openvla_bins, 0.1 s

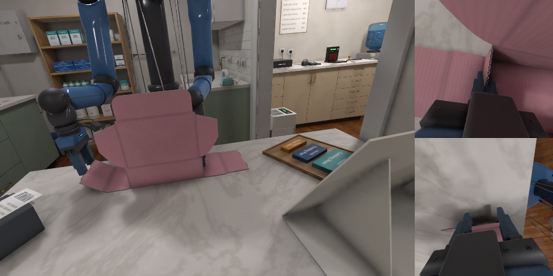R -401 93 683, 17 89 42, -16 -39 91, 55. L -22 86 688, 14 98 -13, -98 12 -12, 7. Base. Camera 378, -8 -91 -41

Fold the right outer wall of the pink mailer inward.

133 124 127 127 125 133 149 128 128 128 128 129 125 0 128 128 128
